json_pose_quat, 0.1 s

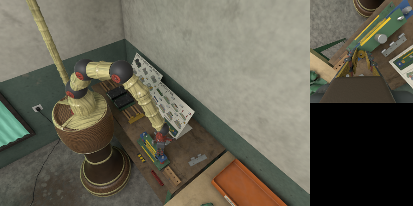R 419 -421 968, 0 0 -100, 48 88 0, 26. Base. Camera 113 -937 2173, 29 58 -76, 91 -41 3
{"arm": {"position": [0.419, -0.421, 0.968], "rotation": [0.000, -0.250, -0.968, -0.001], "gripper": 0.026}, "base": [0.000, 0.000, 0.000]}

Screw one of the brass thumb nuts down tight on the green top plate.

{"arm": {"position": [0.418, -0.421, 0.969], "rotation": [0.001, -0.260, -0.966, -0.002], "gripper": 0.041}}
